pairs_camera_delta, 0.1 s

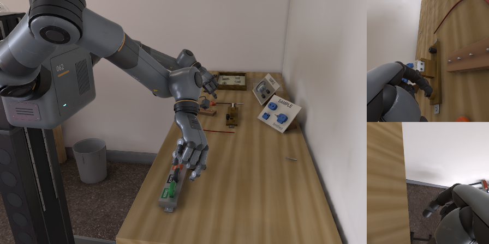R 0 116 826, -39 89 24, 51 42 -75, 35, tips 17 11 124, 27 81 125, 6 44 75, -13 40 67. L 145 -142 1607, 55 71 43, -37 -25 89, 38, tips 17 -9 124, 27 -84 125, 6 -43 75, -13 -41 66. Base. Camera 592, -2 -91 -40

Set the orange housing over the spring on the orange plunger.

R: position x=+0 y=+0 z=+0 grip=+1 thumb thumb_x=+0 thumb_y=+0 thumb_z=+0 index index_x=+0 index_y=+0 index_z=+0 middle middle_x=+0 middle_y=+0 middle_z=-1 ring ring_x=+0 ring_y=+0 ring_z=+0 | L: position x=-9 y=+5 z=+28 rotation rx=+0.1 ry=-1.7 rz=+0.3 grip=+1 thumb thumb_x=-1 thumb_y=+1 thumb_z=+0 index index_x=+0 index_y=+0 index_z=+0 middle middle_x=+0 middle_y=+0 middle_z=+0 ring ring_x=+0 ring_y=+0 ring_z=+0 | base forward=+0 left=+0 turn_left=+0.0
